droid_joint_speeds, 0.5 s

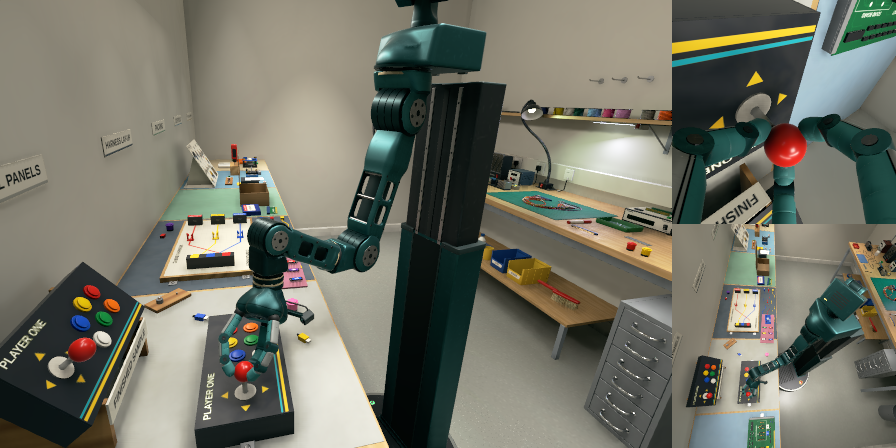R joints -13 14 104 4 -112 -32, 516 172 99, 50 54 -68, 46 50 73, 27, tips 0 -21 152, 19 11 152, -20 11 152. Torso joints 753. Base. Camera 639 679 553, -48 -81 -33, -87 50 4

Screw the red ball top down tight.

[-0.65, 0.10, -0.15, -0.35, 0.02, 2.52, 0.91, 0.000, 0.000, 0.000, -0.002, -0.001, -0.001, 0.001, -0.001, -0.001, 0.000, 0.000, 0.000, 0.000]
